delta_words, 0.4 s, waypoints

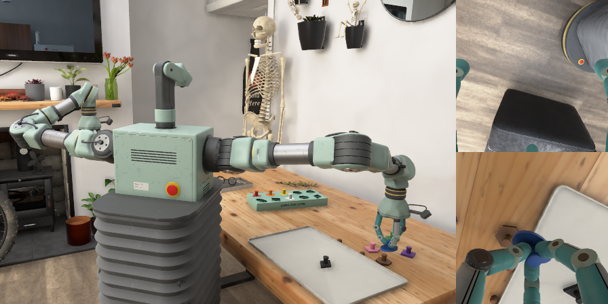R 525 509 1071, 1 100 -1, -93 0 -37, 8, tips 0 -10 145, 11 7 146, -11 6 145. L -573 322 1508, 0 100 0, 97 0 -25, 142, tips 0 82 147, 71 -41 147, -71 -41 147. Base. Camera 609, 0 21 98, 100 -2 0

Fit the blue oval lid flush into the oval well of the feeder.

R left 66 up 1 away 96 cw 10 open 20t500525482i468481471m532481471 L right 0 tipaway 0 B500500500
